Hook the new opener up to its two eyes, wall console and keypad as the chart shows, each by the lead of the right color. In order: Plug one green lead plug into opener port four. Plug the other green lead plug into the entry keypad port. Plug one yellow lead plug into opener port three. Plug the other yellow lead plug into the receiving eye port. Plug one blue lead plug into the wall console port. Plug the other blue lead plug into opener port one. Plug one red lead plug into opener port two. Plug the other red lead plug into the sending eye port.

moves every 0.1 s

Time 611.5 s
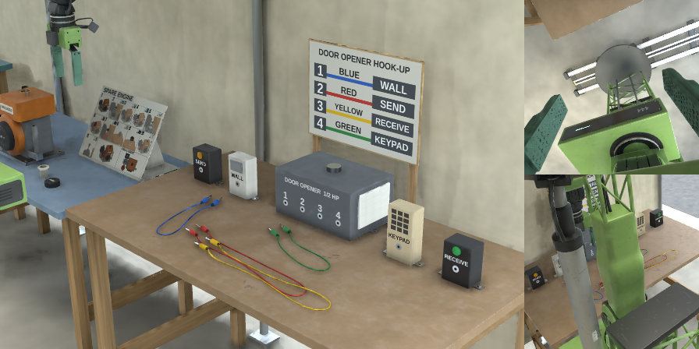C522 R367646798500600500562500421104e308494754

hold
B500500496
B500499486
B500499471
B500498457
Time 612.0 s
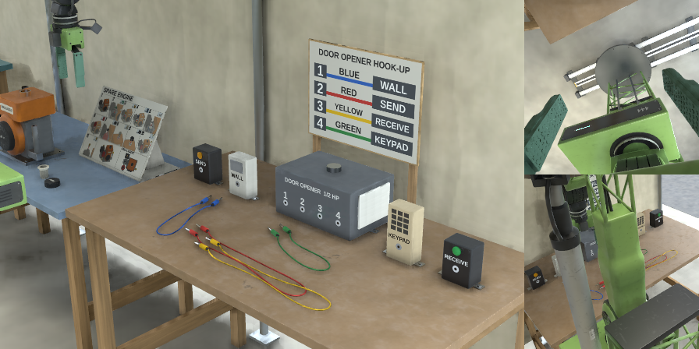C522 R370646793500600500557500418104e309494753

B500497445
B500497436
B500497430
B501497426
B501497425
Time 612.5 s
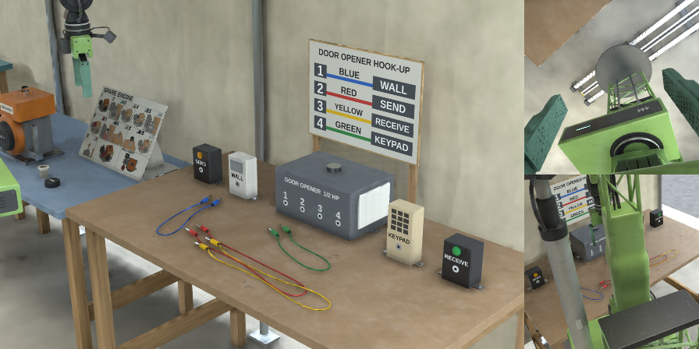C522 R383646770500600500534500406104e314494746

B501496428
B501497434
B501497443
B501498453
B501499466
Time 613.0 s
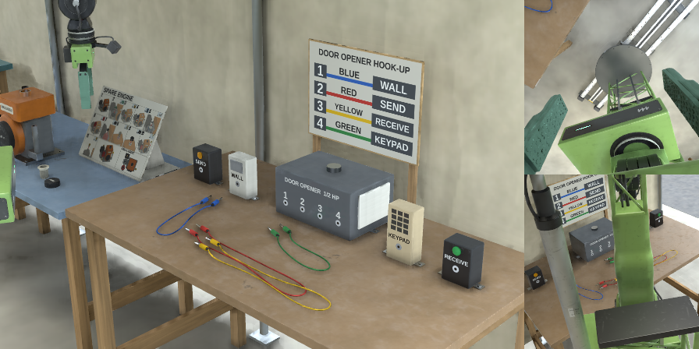C522 R389646749500600500515500401104e317494739

B500500480
hold
hold
hold
hold
hold
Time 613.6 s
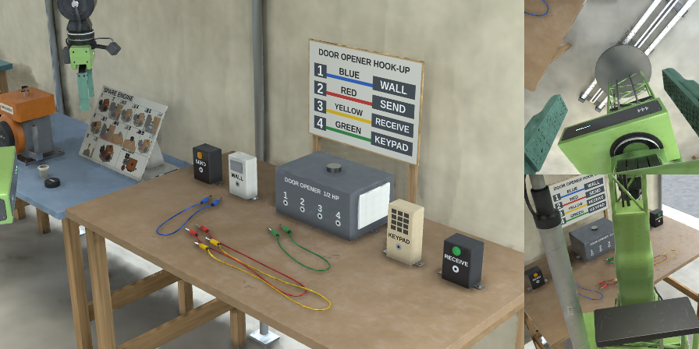C522 R390646746500600500511500401104e317494739

R511504504500497500460
R524509509500494499460
R539514514500490498460
R547516517501486497460
R553518520501482496460
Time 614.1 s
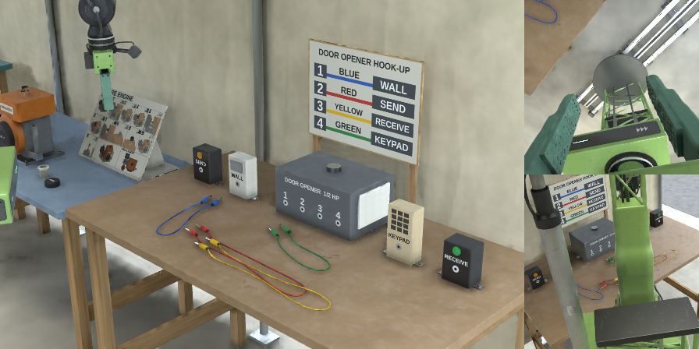C522 R404651752502600500525500403063e334496742

R557520521502478495461
R557520522503475495500
R557519521503474495500
R556519522503473495500
R553518521504472495500
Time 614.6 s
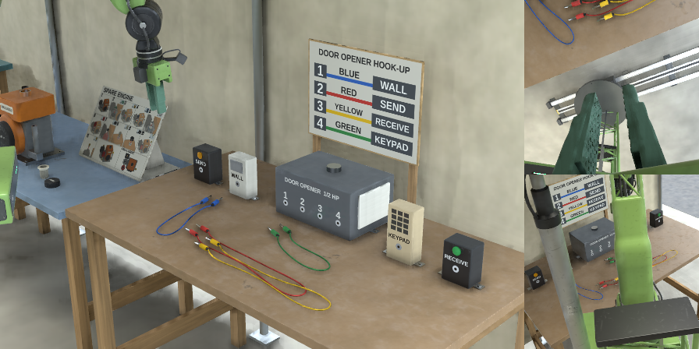C522 R434662764508599507565500424024e364504748

R550517520504473495500
R547516519505474496500
R546516519505474497500
R547516519505473497500
R548517521506472497500
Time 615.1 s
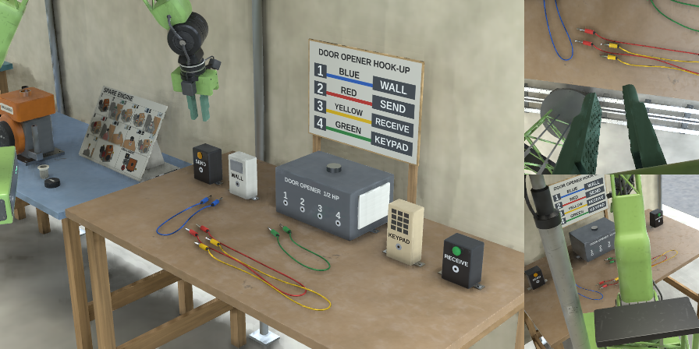C522 R459671775506598519593501464024e389515752

R551518522506471497500
R554519522506471498500
R554519523506472499500
R554520522506473500500
R553519522506475500500
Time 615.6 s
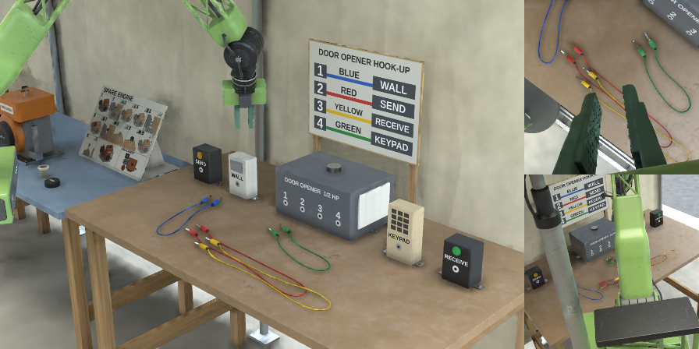C522 R487681787495595530599500516024e416533756

R553519521505477501500
R551519520504481501500
R546518518504485500500
R537514515503489500500
R526508510502493500500
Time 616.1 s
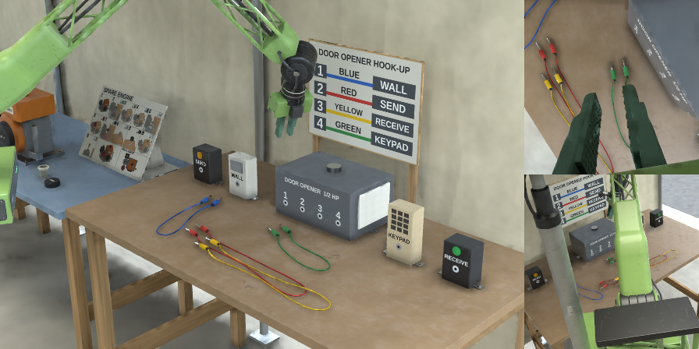C522 R512690798482593532588500548024e437555761

R513504505
hold
hold
hold
hold
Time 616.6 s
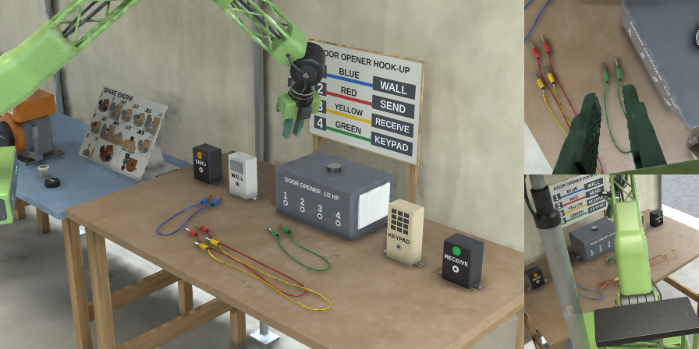C522 R515691799481593533587500550024e440558762

R500502499
R500506500e500506500
R500511500e500512500
R500516500e499516500
R500520500e500520500
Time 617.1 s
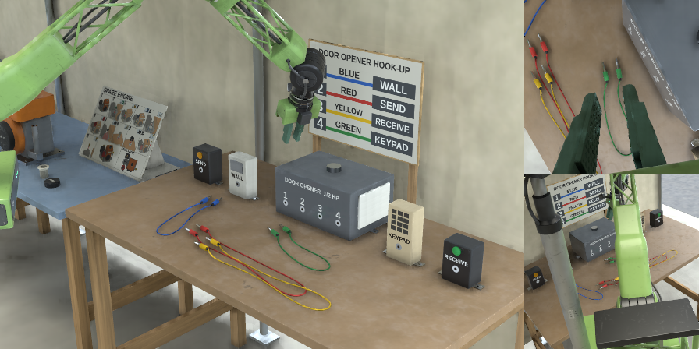C522 R515696799481593533587500550024e440563762

R500525500e501523501
R500527500e502524501
R500523500e501522501
R500520500e500521500
R500521500e500522500
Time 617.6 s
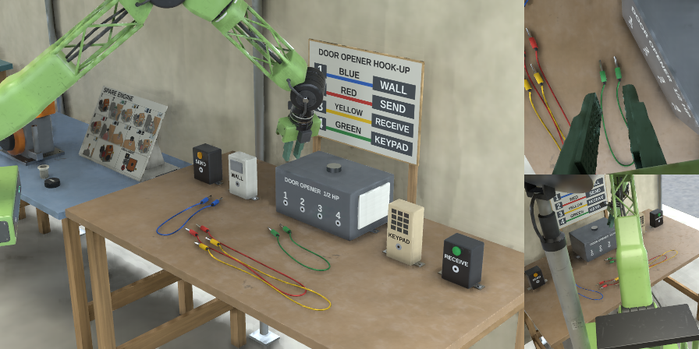C522 R515707799481593533587500550024e440575762

R500523500e500523500
R500523500e500523500
R500522500e500522500
R500522500e500522500
R500522500e500522500
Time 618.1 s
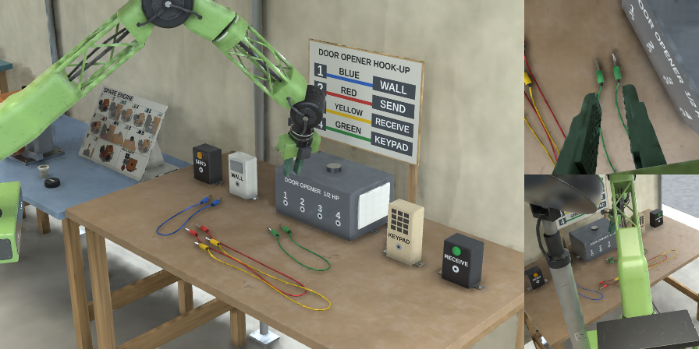C522 R515721799481593533587500550024e440587762

R500522500e500522500
R500521500e500521500
R500521500e500521500
R500520500e500521500
R500521500e500521500
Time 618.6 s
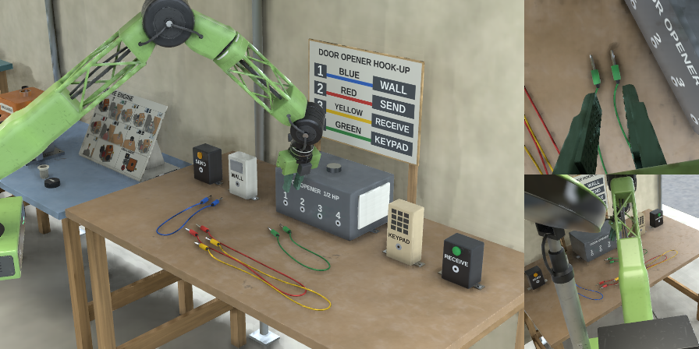C522 R515732799481593533587500550024e440599762

R500521500e500521500
R500521500e500521500
R500521500e500521500
R500520500e500520500
R500517500e499518500
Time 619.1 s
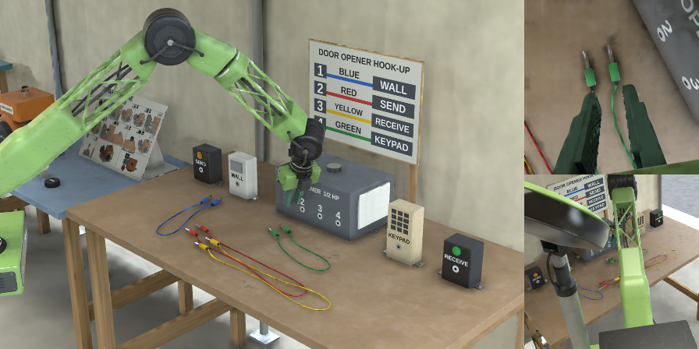C522 R515742799481593533587500550024e440610762

R500512500e497515500
R500506499e498509500
hold
R500500500
hold
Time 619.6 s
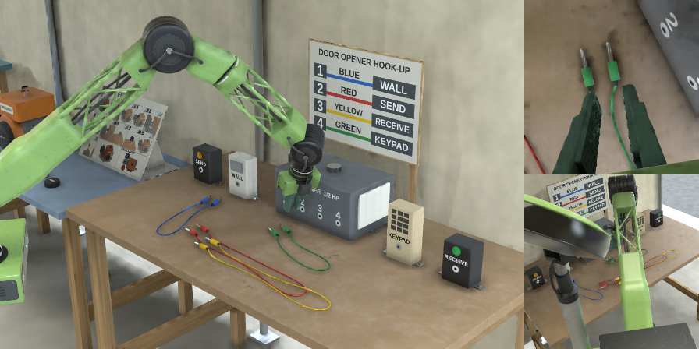C522 R515746799481593533587500550024e439614762

hold
hold
R499508503
R497516506
R496523508499501500500
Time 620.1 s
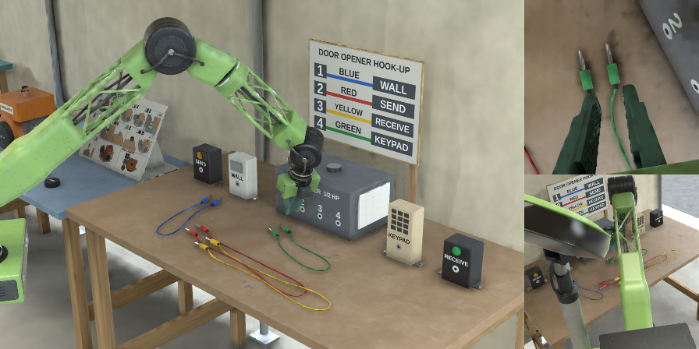C522 R515750800481593533587500550024e441615763

R496525509499502500500
R496527509500502500500
R496528508500502500500
R497524505
R498519504
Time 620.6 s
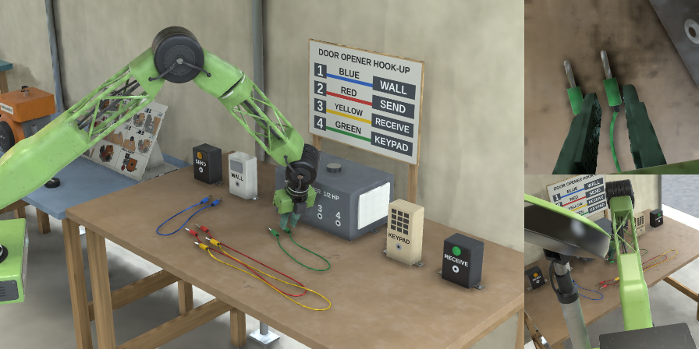C522 R512764804482593533588500547024e445622767

R499514502
R500510501
R500505500
R500503500500500500477
hold
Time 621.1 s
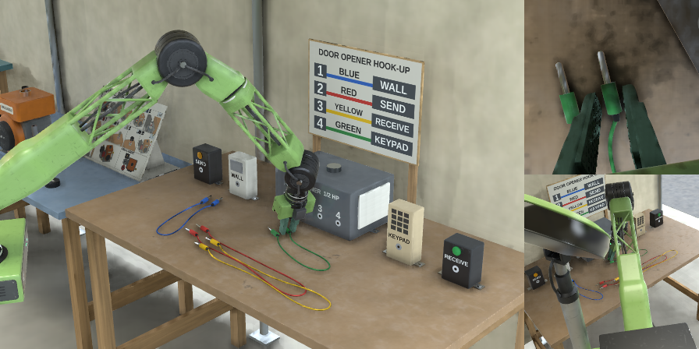C522 R512767805482593533588500547023e446624768

hold
hold
R500501500
hold
hold
hold
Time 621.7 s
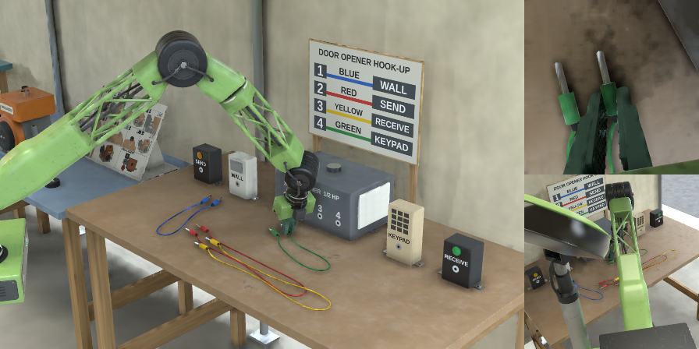C522 R512768805482593533588500547012e446624768

R500489500
R502478499500502500500
R507472495501512500500
R513476491501522501500
R516483489502527501500
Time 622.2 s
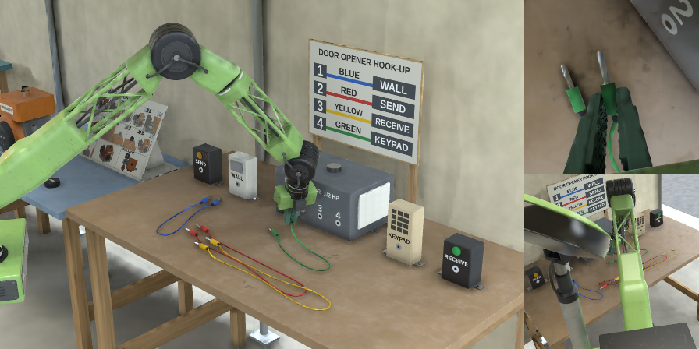C522 R515758803488593536595500532012e442618764

R517490489502529500500
R518497488502530499500
R518498487501530499500
R518500487501529499500
R517502487502529499500
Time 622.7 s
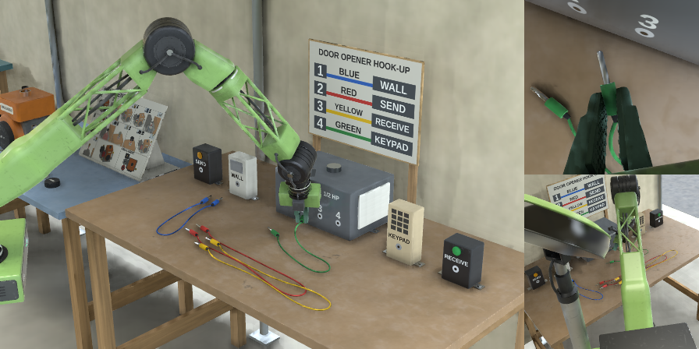C522 R525755797509591540597500478012e440614759

R518503486502529499500
R520503484501529499500
R522504482501527499500
R524505481501524499500
R523505487500515499500
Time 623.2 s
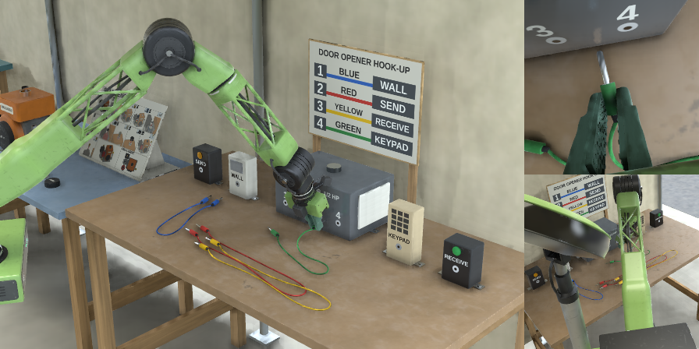C522 R536757788529590533574500433012e441615757

R518503494
R510500499
hold
hold
hold
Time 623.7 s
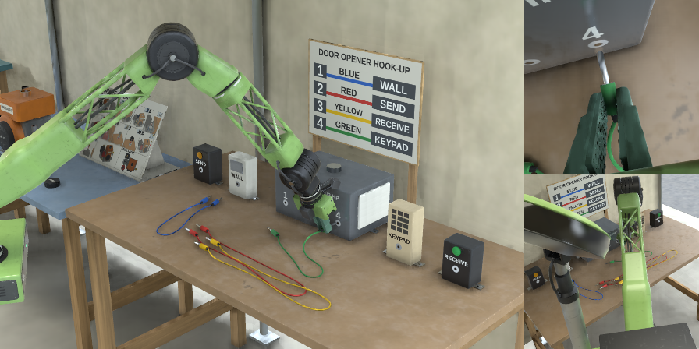C522 R541758787531590531571500429012e443617756

R500501500497500503500
R499502499495500506500
R499502499496500505500
R500500499498500502500
hold
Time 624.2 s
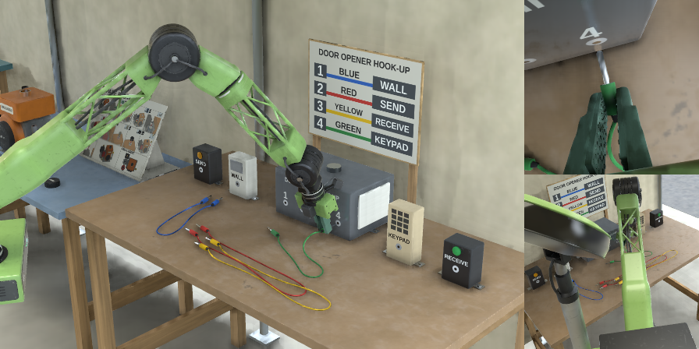C522 R541759786526593526571500429012e443618758

R500500500
hold
R501500501
R502500503
R503501504
